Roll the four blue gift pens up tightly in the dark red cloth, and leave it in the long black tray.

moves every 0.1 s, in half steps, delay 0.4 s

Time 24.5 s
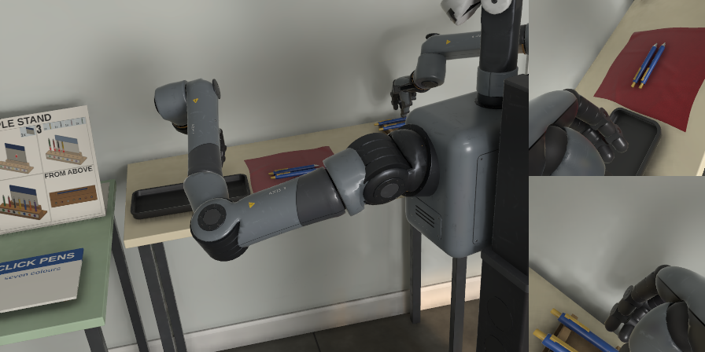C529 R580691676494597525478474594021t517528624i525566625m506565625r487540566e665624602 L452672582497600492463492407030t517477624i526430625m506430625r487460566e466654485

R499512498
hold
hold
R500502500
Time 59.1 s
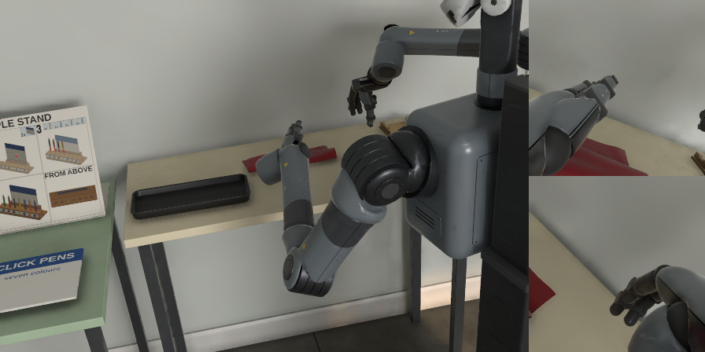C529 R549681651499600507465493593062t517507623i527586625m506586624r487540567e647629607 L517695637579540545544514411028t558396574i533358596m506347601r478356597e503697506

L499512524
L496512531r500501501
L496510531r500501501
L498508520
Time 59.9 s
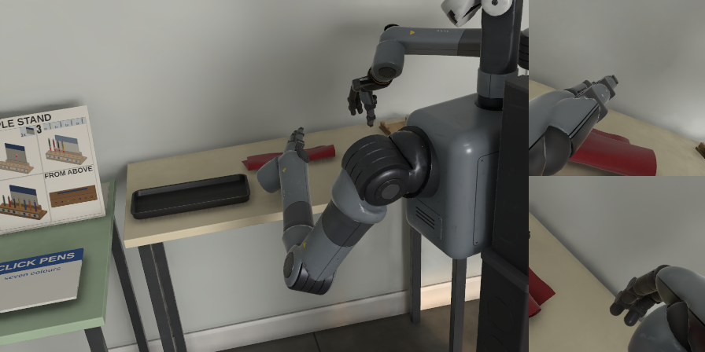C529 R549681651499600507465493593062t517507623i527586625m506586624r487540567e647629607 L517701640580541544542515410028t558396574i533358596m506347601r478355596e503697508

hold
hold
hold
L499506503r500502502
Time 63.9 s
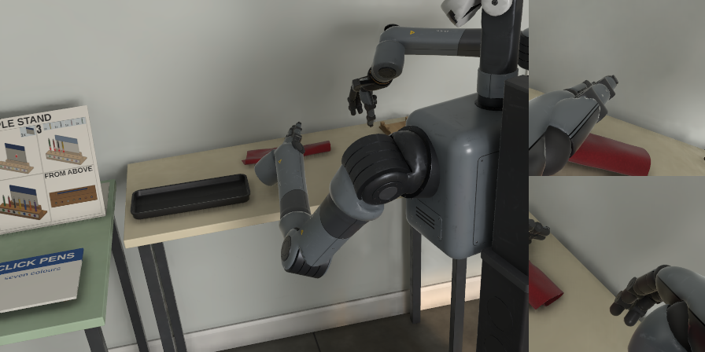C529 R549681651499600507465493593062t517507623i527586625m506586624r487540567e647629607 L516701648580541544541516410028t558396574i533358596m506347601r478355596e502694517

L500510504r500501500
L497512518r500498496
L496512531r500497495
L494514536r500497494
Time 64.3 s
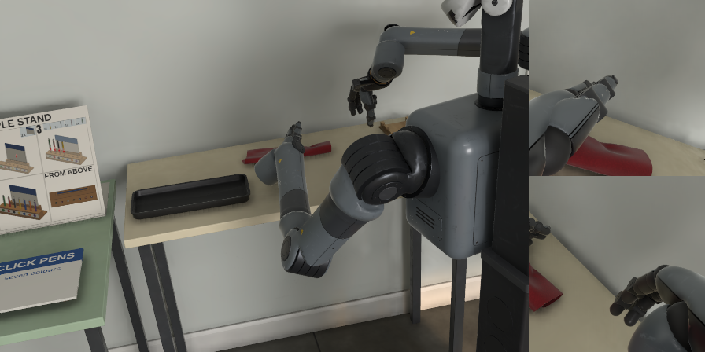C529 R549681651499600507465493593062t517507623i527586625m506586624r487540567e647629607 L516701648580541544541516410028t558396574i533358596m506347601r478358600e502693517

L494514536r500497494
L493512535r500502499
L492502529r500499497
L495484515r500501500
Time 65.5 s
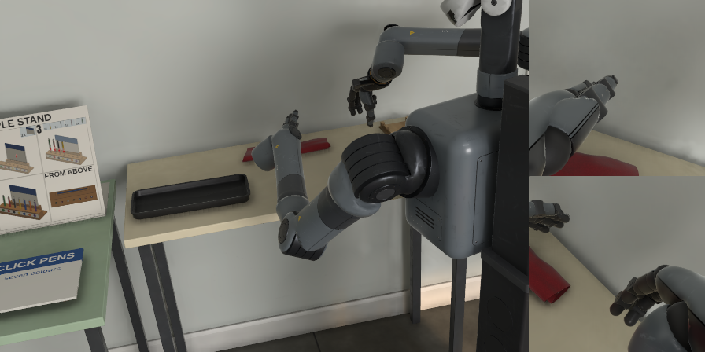C529 R549681651499600507465493593062t517507623i527586625m506586624r487540567e647629607 L515694655580541543541514410028t558396574i533358596m506347601r478357596e501689524

hold
hold
R499500498 L497500499
Lt508504501i500503504m500501501r500500501
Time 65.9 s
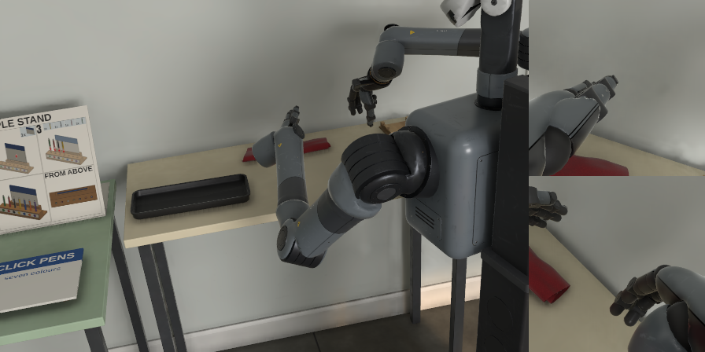C529 R549681651499600507465493593062t517507623i527586625m506586624r487540567e647629607 L516690652581541543541514410028t558396574i533358596m506347601r478357597e500690521

Lt520523514i499509510m500510509r501512511
Lt519552533i497524521m500522517r506563522
Lt492579546i497526520m500536520r509596494
Lt449590537i497526516m500535514r507583458
Lt445567518r503541453
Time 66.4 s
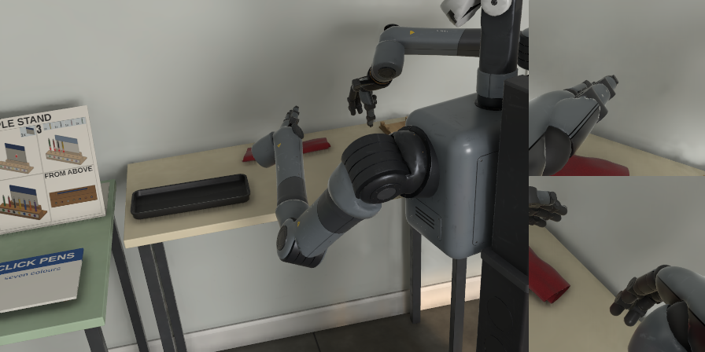C529 R549681651499600507465493593062t517507623i527586625m506586624r487540567e647629607 L516690652581541543541514410028t559397574i533358597m506347602r478356597e500690521

Lt459534503
Lt482517496m500503500
Lt491507498r500500495
hold
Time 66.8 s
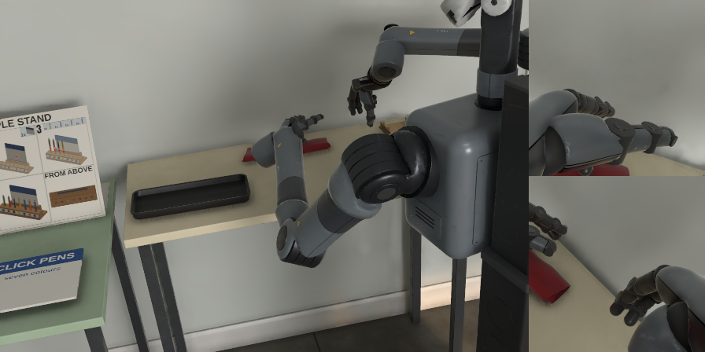C529 R549681651499600507465493593062t517507623i527586625m506586624r487540567e647629607 L516690652581541543541514410073t561474621i530386620m506383623r487451596e500690521

Lt498502499
R500500500 Lt499498501i500502501m500501500
R497500502 L494498501499502506500t500492502i499507502m500507500
R489502505 L486496504496504512500t500487502i499511501m500512500
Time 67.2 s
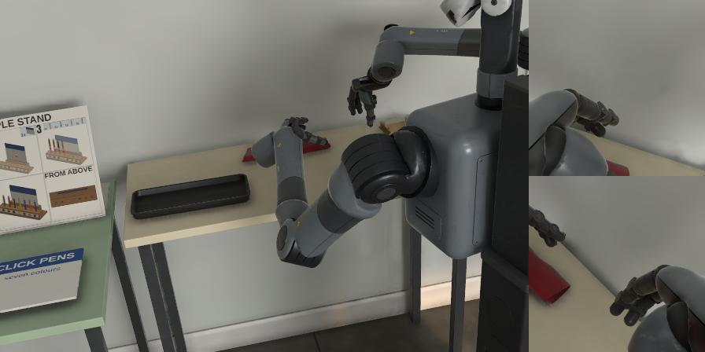C529 R549681651499600507465493593062t517507623i527586625m506586624r487540567e647629607 L516690652581541543541514410096t519511623i529393623m506393625r487460570e500690521

R480502505497502499500 L475492506494508520500t500493501i499511501m500512500
R474502507 L466490507493510528500t500496500i500505500m500505500
R470502512498504501500 L459488506493512535500t500497500i500504500m500505500
R465504512498504501500 L458488507491514539500
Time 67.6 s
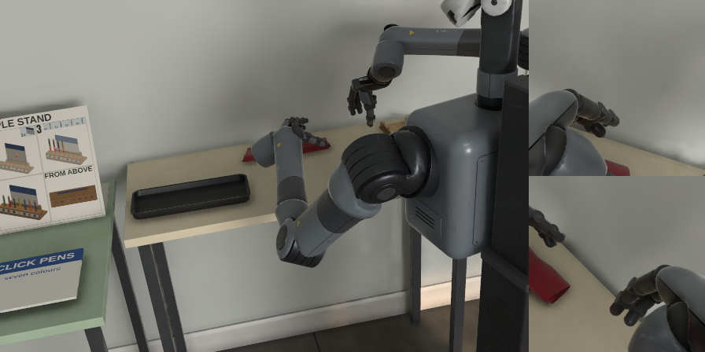C529 R549681651499600507465493593062t517507623i527586625m506586624r487540567e647629607 L515690652580542542540514410096t517510623i529396624m506395625r487460567e500690522

R459506513497504499500 L456486508489516540500t499499500i500499500m500501500
R456508516497504499500 L453486508489516540500t500494500i500501500m500503500r500500499
R454514517497504499500 L453488508489514540500t500501500i500500499m500501500
R456520516497504499500 L456492508490514541500t500498500i500501500m500502500
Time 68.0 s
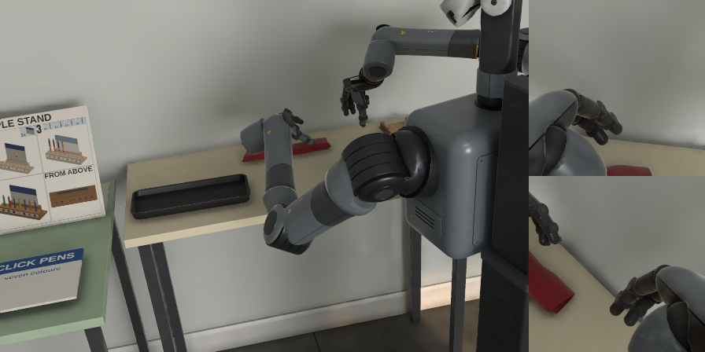C529 R544681653499600505467495594062t517507623i527586625m506586624r487540567e641630608 L508689653573559535531517406078t517501624i528407625m506406625r487460567e494682526

R459524513498504501500 L456498508490514541500t500489500i500505500m500506499r500500498
R462528514 L450502510489514540500t500501500i500501500m500499500r500500501
R466528514498502501500 L442510510489516540500t500502499r500500501
R471526511498502501500 L436516511490516541500
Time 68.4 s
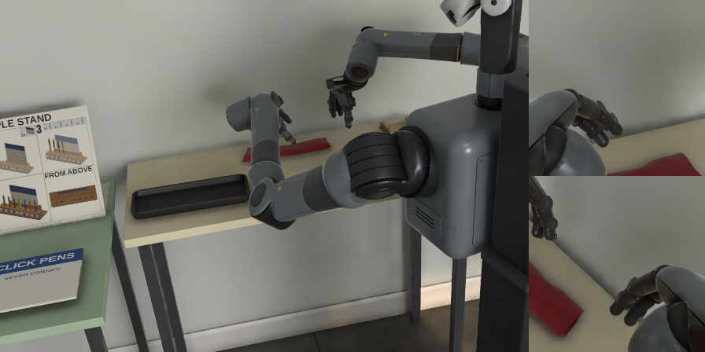C529 R534684657500600503470498595062t517507623i527586625m506586624r487540567e629631608 L497688655555581521514516402071t517497624i528409625m506410625r487460566e488670534

R475524509 L438522510491514539500
R479520508500502500500 L444522509490512534500t500501500
R483516506 L455518507492508529500
R486512504 L468512505495506522500
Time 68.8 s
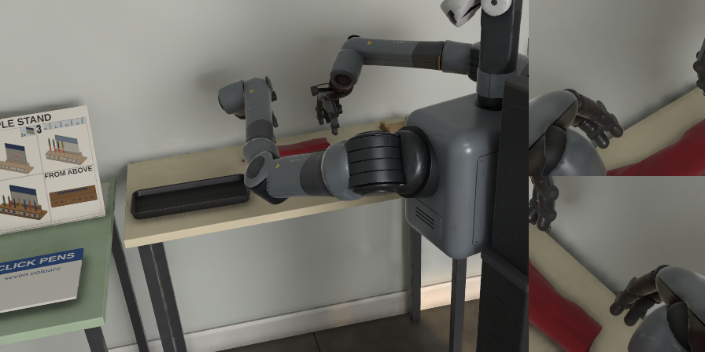C529 R526689660501600501472499596062t517507623i527586625m506586624r487540567e618634606 L485689656530595509498510401069t517496624i527410625m506410625r487460566e488659541

R494508501 L480506503498504513500
hold
hold
hold
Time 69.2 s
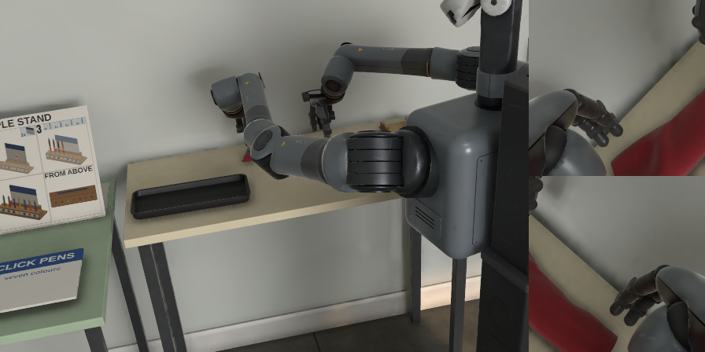C529 R521694661501600500473500596062t517507623i527586625m506586624r487540567e610636603 L472694658505600501487502401072t517498623i528410625m506409625r487460567e492650549

hold
hold
L500500500
R500498500 L501502502
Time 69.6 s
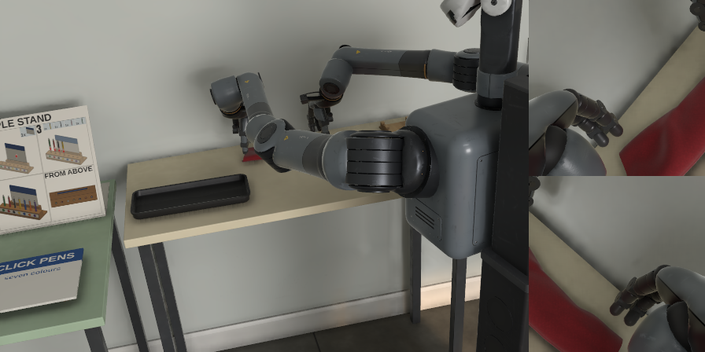C529 R520695661500600500473500596062t517507623i527586625m506586624r487540567e609637603 L469695658500600500485500401072t517498624i528410625m506409625r487460567e494648551

hold
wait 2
R501514506 L499512503
R505530511 L501528506
R504534510 L502532508
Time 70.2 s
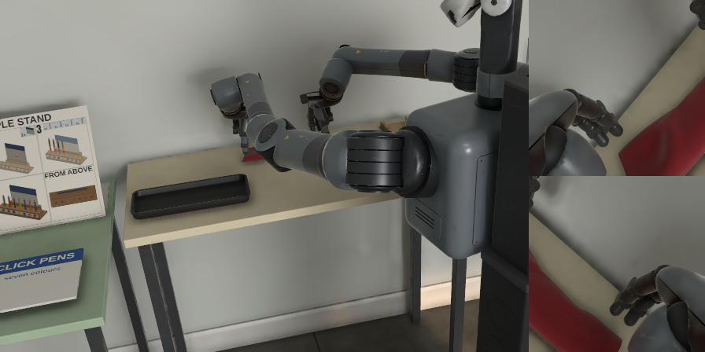C529 R520695662500600500473500596062t517507623i527586625m506586624r487540567e609636603 L469695659500600500485500401072t517498624i528410625m506409625r487460567e494648552

R500528504 L502526503
R499524498 L500524500
R501522497 L499522498
R502516499 L500512500
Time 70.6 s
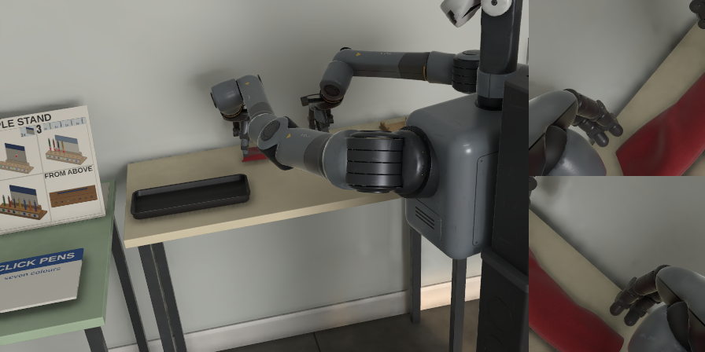C529 R520698663501600500473500596062t517507623i527586625m506586624r487540567e608638603 L469698659500600500485500401072t517498624i528410625m506409625r487460567e497647553

hold
Rm500500501
hold
hold
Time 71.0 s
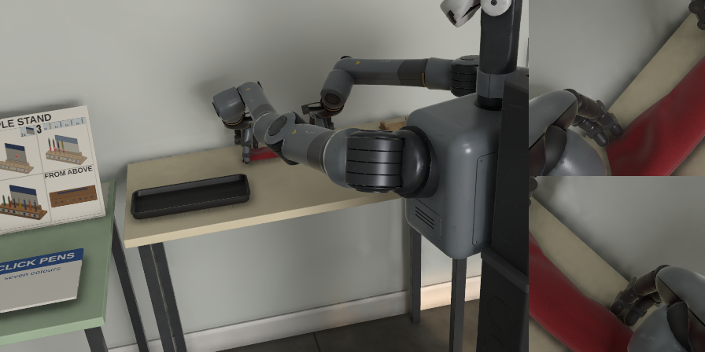C529 R520704663500600500473500596062t517507623i527586625m506586624r487540567e608640602 L469704659500600500485500401072t517498624i528410625m506409625r487460567e500646556

R500504500t500504501i500497500m500497501 Lt500497500i500503500m500503500
R498504501t500506500i500495500m500495500 L501502502t500495500i499505500m500505500
Li499505500
Ri500495500m500495500 Lt500494500i499505500m500505500
Rt500505500i500495500m500495500 Lt500495500i499505500m500505500
Ri500495500m500495500 Lt500495500i500505500m500505500
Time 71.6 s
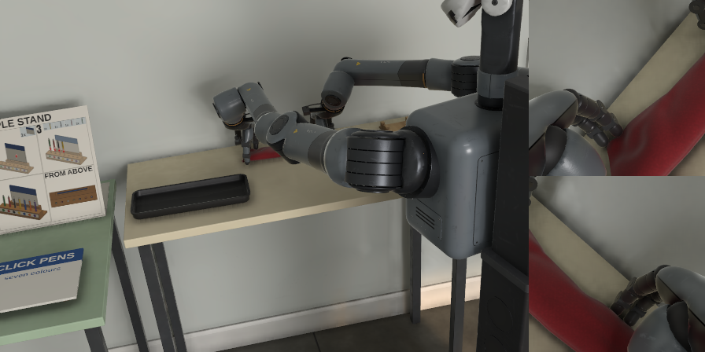C529 R520704663500600501473499596061t517508623i527586625m506586625r487540567e608640602 L469704659500600500485500401072t517498623i528410625m506409625r487460567e501646556

R499504498t500505500i500495500m500495500 Lt500495500i500505500m500505500
Ri500495500m500495500 Lt500495500i500505500m500505500
Rt500505500i500495500m500495500 Lt500495500i500505500m500505500
R498504501t500505500i500495500m500495500 Lt500495500i500505500m500505500
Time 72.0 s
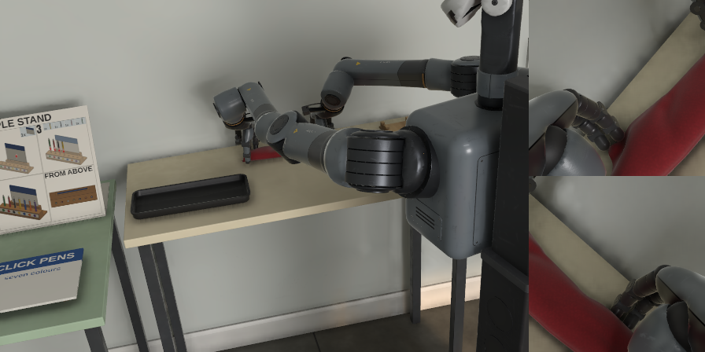C529 R520704663500600500473500596051t517512623i527579625m506580624r487540567e607640602 L470704659500600500485500401060t517493623i527417625m506415625r487460567e501646556

Ri500495500m500495500 L501502502t500495500i500505500m500505500
Rt500505500i499495500m500495500 Lt500495500i500505500m500505500
Rt500505500i499495500m500495500 Lt501495500i500505500m500505500
Rt500505500i499494500m500495500 Lt501495500i500505500m500505500
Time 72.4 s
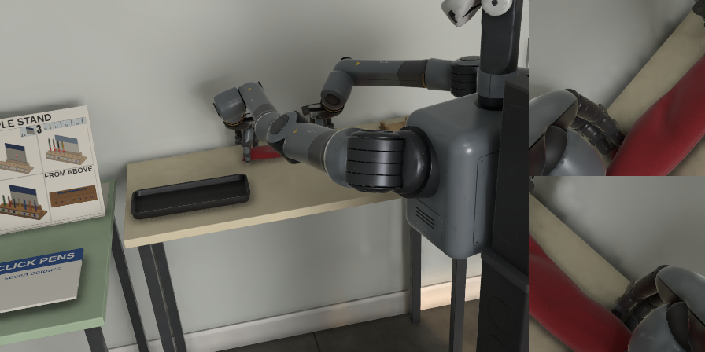C529 R520704663500600500473500596042t517515623i526574625m506574624r487540567e607640602 L470704659500600500485500401051t516489623i526423625m506422625r487460567e501646556

Rt501505500i499494500m500495500 Lt500495500i500505500m500505500
R498506501t501506500i499494500m500495500 Lt500495500i500505500m500505500
Rt501506500i499494500m500495500 Lt500495500i500505500m500505500
Rt500507500i499494500m500495500 Lt500495500i500505500m500505500
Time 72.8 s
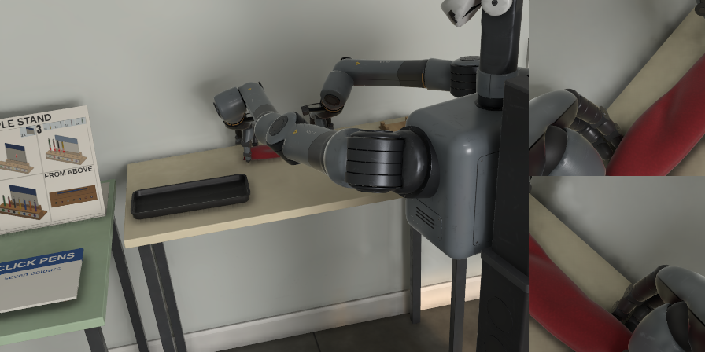C529 R520704663500600500473500596033t516519624i525569625m506567624r487540567e607640602 L470703659500600500485500401040t516485623i526429625m506428625r487460567e500646556

R500506500t500507500i499493500m500495500 Lt500495500i499505500m500505500
Rt500507499i499493499m500495500 Lt500494500i499505500m500505500
Rt501508499i499493499m500495500 L501504502t500494500i499506500m500505500
R499506503t501508500i499493500m500495500 Lt500494500i499506500m500505500
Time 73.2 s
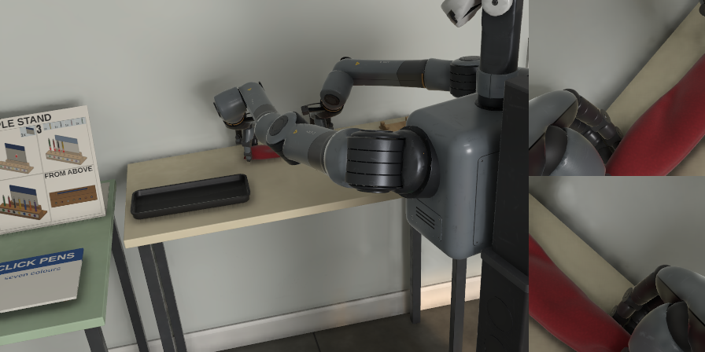C529 R520704663500600500473500596022t516523624i525562625m506561625r487540567e607640601 L470703659500600500485500401030t516480624i525435625m506434625r487460567e500646556

Rm500495500 L499504503t501494500i499506500m500505500
Rt500506500i500495499m500495500 Lt501494500i499507500m500505500
Rt501509499m500495499 Lt500493500i499507499m500505500
Rt501510499m500496499 Lt500493500i499507499m500505500
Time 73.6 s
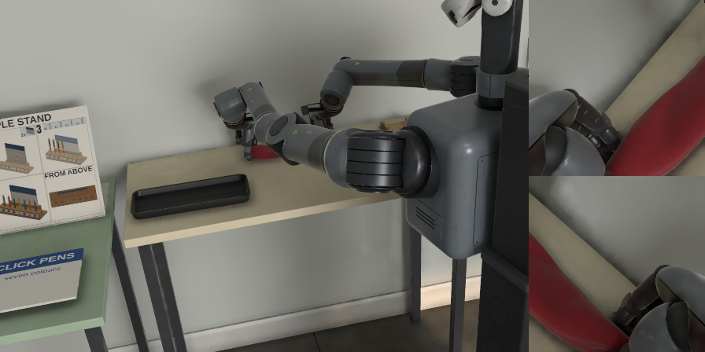C529 R520704663500600500473500596010t516528624i524554625m506555625r487540567e607640601 L470703659500600500485500401019t516476624i525441625m506440625r487460567e500647555

Rt501510497 Lt500493500m500506500e507500503
Rt502520494i499492497m500492496r500500498 Lt500492499
R501508502t503529489i499487495m500487493r500500497 Lt500491499
Rt504531487i499485493m500485491 Lt501494498i500502499
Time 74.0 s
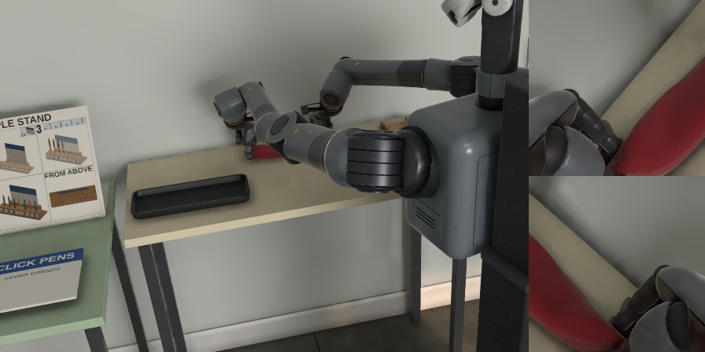C529 R520703663500600500473500596002t516531625i524550625m506550625r487540567e606640601 L470703660500600500485500401007t517470624i524448625m506446625r487460567e501646556

Rm500486492r500500497 Lt502485495i499507497m500505497r500500499
R501504502r500500497 L501502502t503476491i499512495m500510494r500500497
R501488502r500500497 L501486502t504469487i499515493m500512492
R501468502r500500497 L498466501r500500497
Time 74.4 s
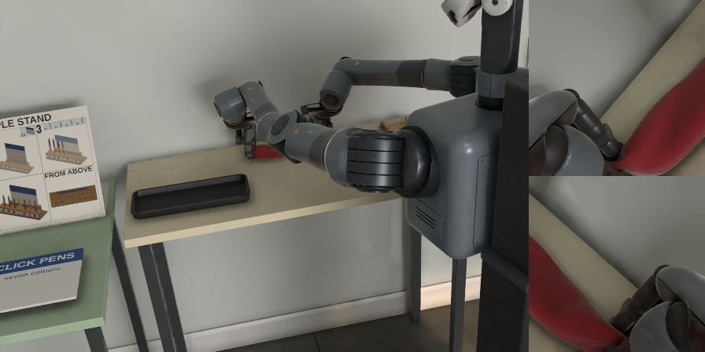C529 R519703663500600500473500596000t516533625i524550625m506550625r487540565e606640601 L470703660500600500485500401000t516467625i524450625m506452625r487460567e502646556

R502450499r500500497 L499450498r500500497
R501444497 L501444497r500500497
R502446499r500501498 L499446498i499515493r500500497
R499456498 L502454499r500500497
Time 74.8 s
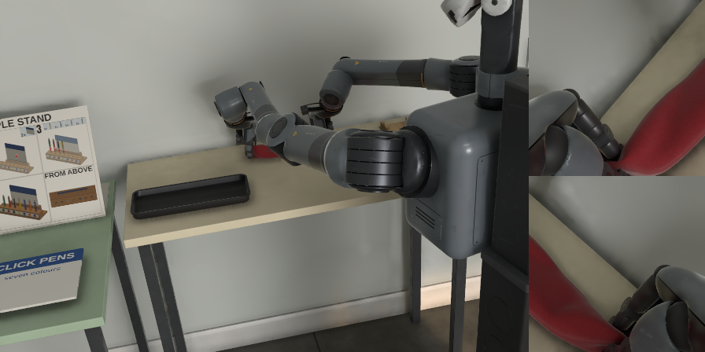C529 R520703663500600500473500596000t516534624i524551625m506549625r487540562e607640602 L470702660500600500485500401000t515466624i524452624m506454624r487460564e500647555

R500472500r500501499 L500474500
Rr500501499 Lr500499498
Rr500501499 Lr500499498
Rr500501499
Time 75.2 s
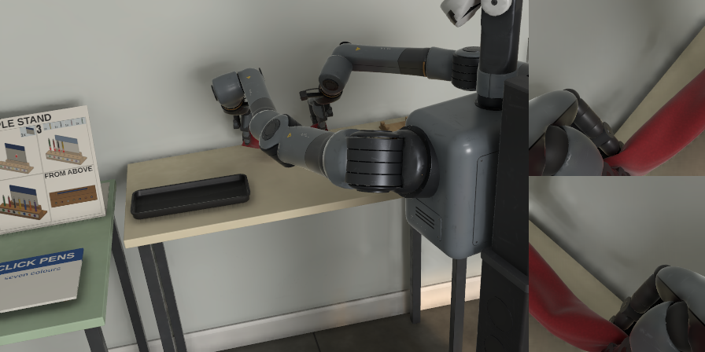C529 R520692663500600501473500596000t516534624i524551625m506549625r487540558e608635603 L470691660500600500485500401000t514464624i524451625m506454624r487460561e497646553

R500500500r500501499 Lr500499499
hold
Lr500499499
Lm500511493
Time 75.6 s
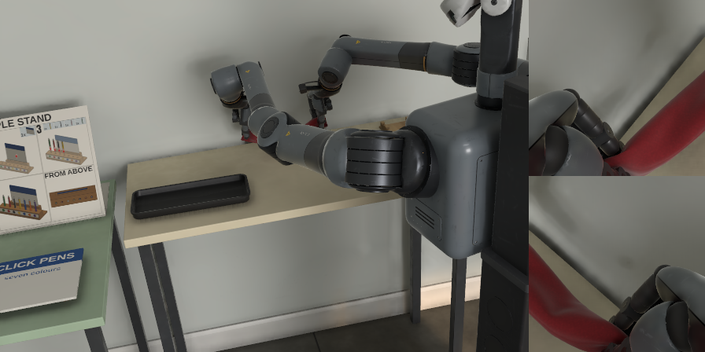C529 R520688663500600500473500596000t516534624i524551625m506549625r487542557e609633603 L470688660500600500486500401000t514464624i524451625m506454624r487459558e496645553

hold
hold
hold
hold
hold
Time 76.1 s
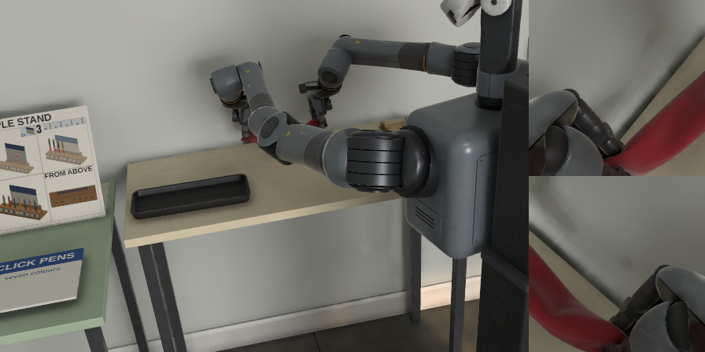C529 R520688663500600500473500596000t516534624i524551625m506549625r486543556e608633603 L470688660500600500485500401000t514464624i524451625m506454624r486458556e496645553

hold
hold
hold
hold
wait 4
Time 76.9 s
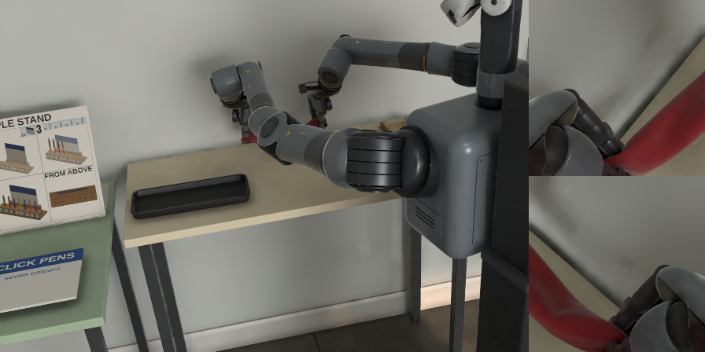C529 R520688663500600500473500596000t516534624i524551625m506549625r486543556e608633603 L470688660500600500485500401000t514464624i524451625m506454624r486457556e496645553

hold
hold
hold
hold
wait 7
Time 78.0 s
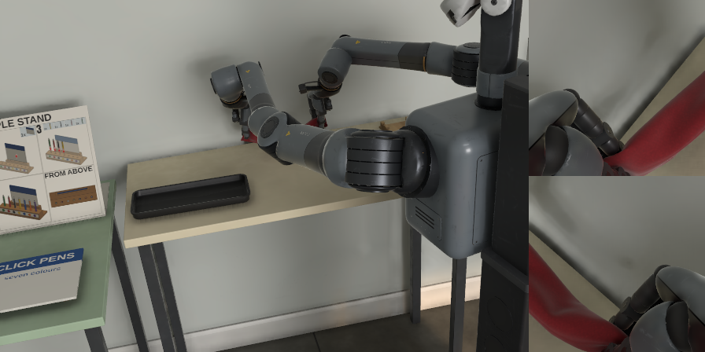C529 R520688663501600500473500596000t516534624i524551625m506549625r486543556e608633603 L470688660500600500485500401000t514464624i524451625m506454624r486457556e496645553

hold
hold
hold
hold
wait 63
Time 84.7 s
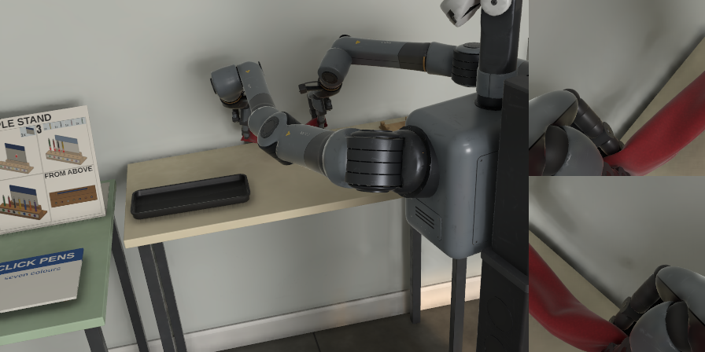C529 R520688663501600500473500596000t516534624i524551625m506549625r486543556e608633603 L470688660500600500485500401000t514464624i524450625m506454624r486457556e496645553

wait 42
B501500503
B502500505
hold
hold
B500500501
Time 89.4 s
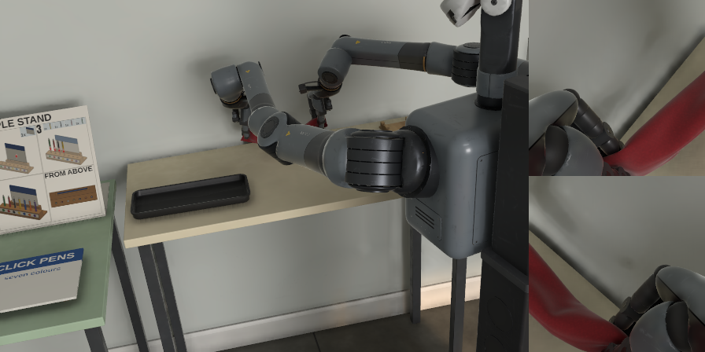C529 R520688663500600500473500596000t516534624i524551625m506549625r486543556e608633603 L470688660500600500485500401000t514464624i524450625m506454624r486457556e496645553

B500500501
B500500502
B501500503
B501500504
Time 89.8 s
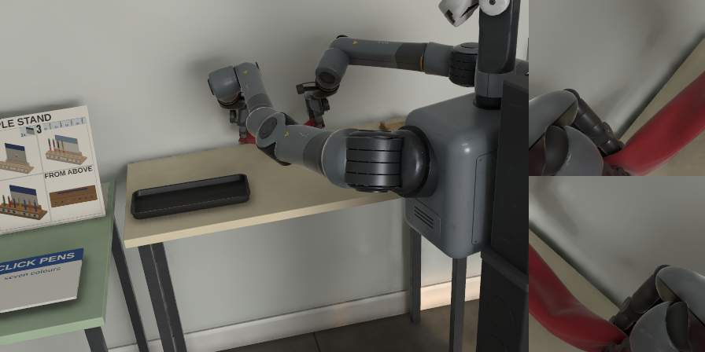C529 R518689663501600500472500596000t516534624i524551625m506549625r486543556e607633604 L468688659500600500486500401000t514464624i524450625m506454624r486457556e495645553

B501500505
B501500505
B502500505
B502500506
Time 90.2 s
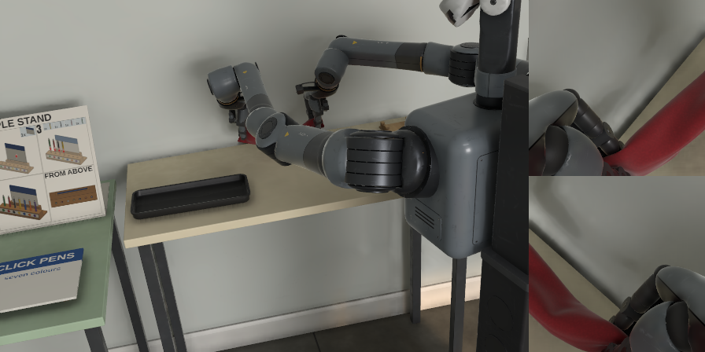C529 R517688662500600500472500596000t516534624i524551625m506549625r486543556e607633604 L467688659500600500487500401000t514464624i524450625m506454624r486457556e495645553

B502500506
B502500507
B502500507
B502500507
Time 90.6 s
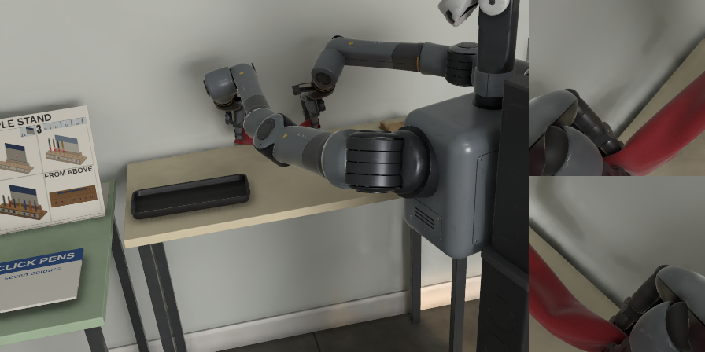C529 R514688662500600500470500596000t516534624i524551625m506549625r486543556e605633604 L465688657500600500488500401000t514464624i524450625m506454624r486457556e494645552

B502500507
B502500508
B502500509
B503500509
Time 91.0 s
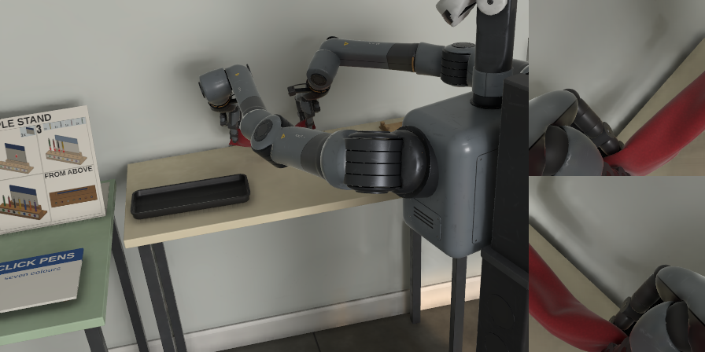C529 R511688661500600500468500595000t516534624i524551625m506549625r486543556e602633605 L461688656500600500490500400000t515464624i524450625m506454624r486457556e492645550

B503500508
B502500508
B502500509
B503500509
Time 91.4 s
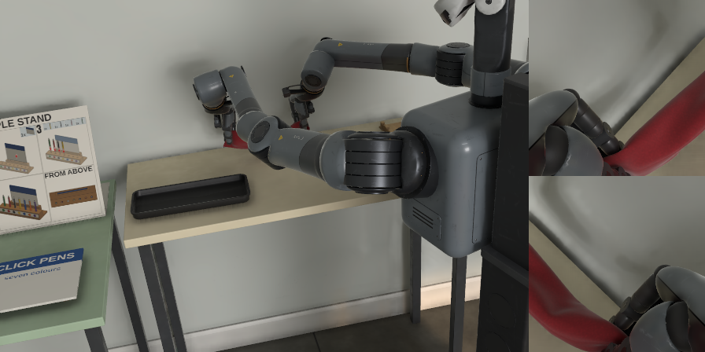C529 R506688660500600500466500594000t516534624i524551625m506549625r486543556e599633606 L457688653500600500493500400000t515464624i524450625m506454624r486457556e491645549

B503500509
L500500500 B503500509
B502500509
B502500509
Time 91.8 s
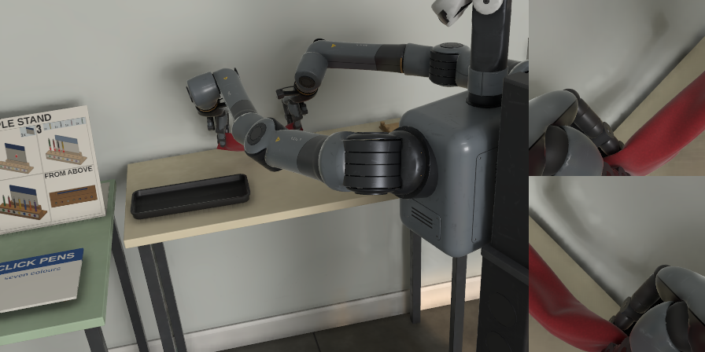C529 R502688659500600500464500593000t516534624i524551625m506549625r486543556e596633607 L453688651500600500495500400000t515464624i524450625m506454624r486457556e489645547

B503500508
B503500508
B502500508
B502500508
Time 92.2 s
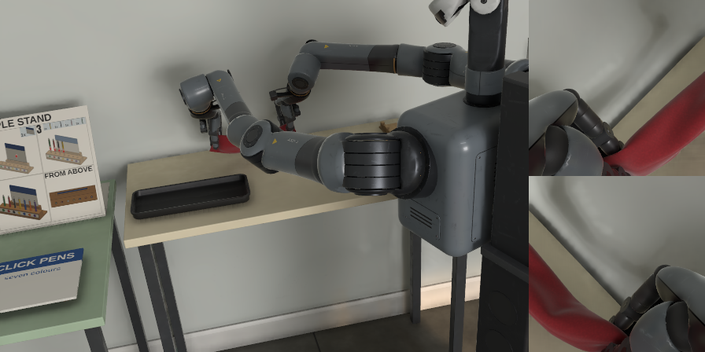C529 R496688657500600500461500592000t516534624i524551625m506549625r486543556e592633609 L448688648500600500498500400000t515464624i524450625m506454624r486457556e487645545

B502500508
B502500508
B502500507
B502500506
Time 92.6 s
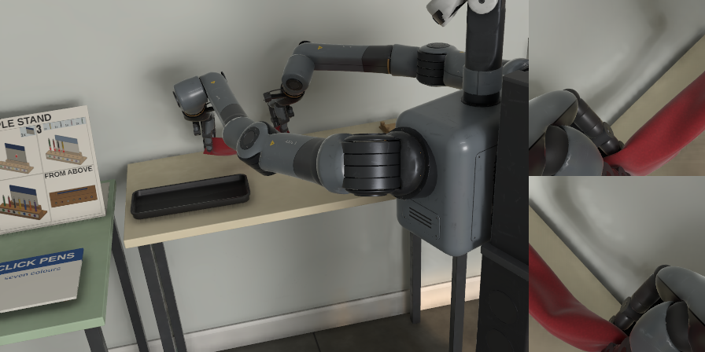C529 R492689656500600500459500591000t516534624i524551625m506549625r486543556e589633610 L444688645500600500501500400000t515464624i524450625m506454624r486457556e485645543

B502500506
B502500506
B502500505
B501500505
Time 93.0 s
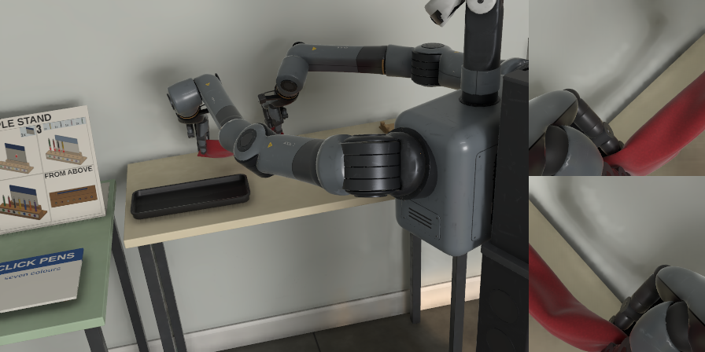C529 R488688654500600500457500590000t516534624i524551625m506549625r486543556e586633610 L440688642500600500503500400000t515464624i524450625m506454624r486457556e484645542

B501500504
B501500504
B501500503
B501500503
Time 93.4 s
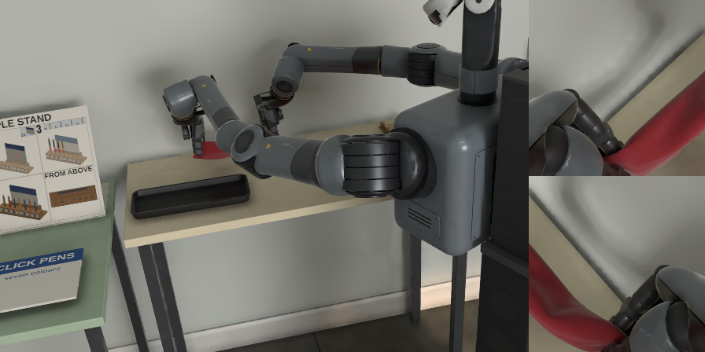C529 R485688653500600500455500589000t516534624i524551625m506549625r486543556e584633611 L437688640500600500505500400000t515464624i524450625m506454624r486457556e483645541

hold
B500500501
hold
B500500501
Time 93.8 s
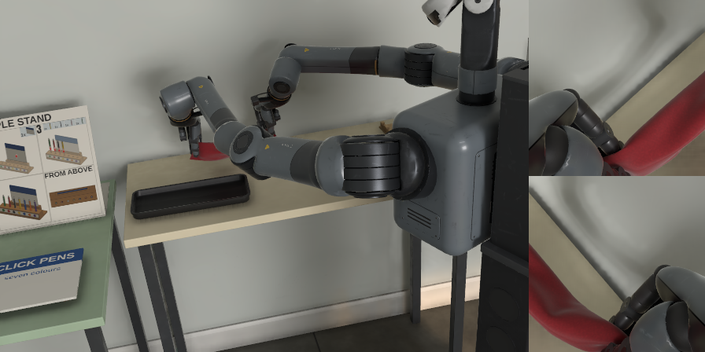C529 R483688652500600500454500589000t516534624i524551625m506549625r486543556e582633611 L435688639500600500506500400000t515464624i524450625m506454624r486457556e482645540

B501500502
hold
hold
B500500501
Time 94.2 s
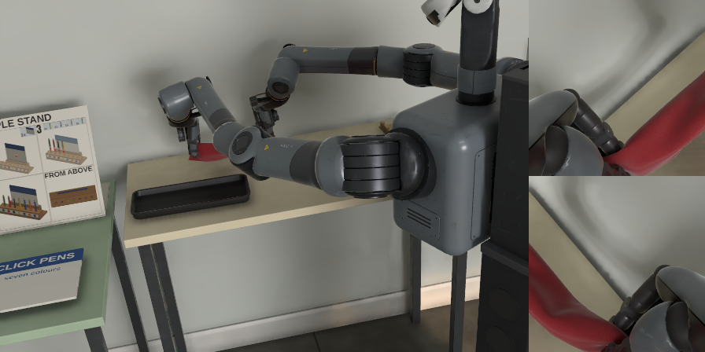C529 R482688651500600500454500589000t516534624i524551625m506549625r486543556e581633611 L434688638500600500506500400000t515464624i524450625m506454624r486457556e482645539

B501500503
B501500504
B502500506
B502500507
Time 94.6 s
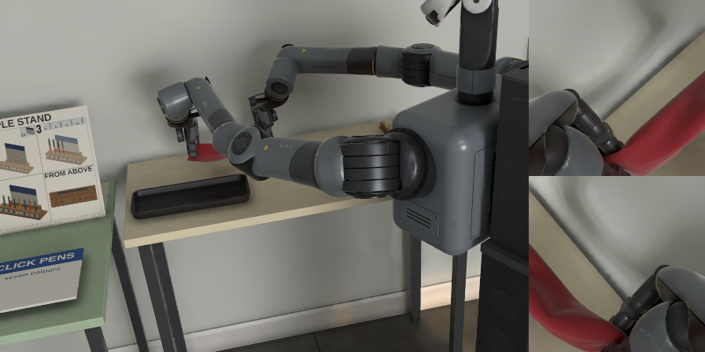C529 R481688651500600500453500588000t516534624i524551625m506549625r486543556e581633611 L433688638500600500507500400000t515464624i524450625m506454624r486457556e481645539

B502500507
B502500507
B502500508
B502500509
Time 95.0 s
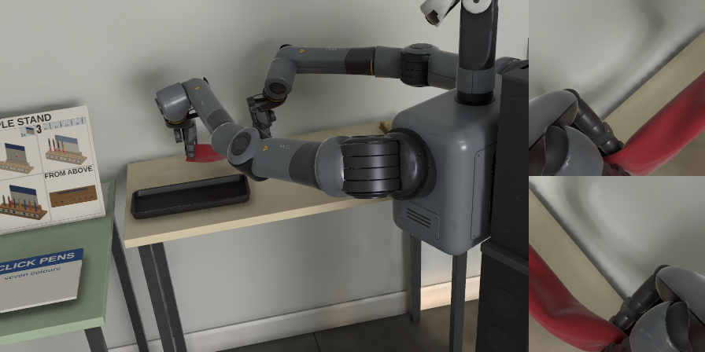C529 R479688651500600500453500588000t517534624i524551625m506549625r486543556e579633612 L432688637500600500508500400000t515464624i524450625m506454624r486457556e481645538

B503500509
B503500508
B502500508
B502500508
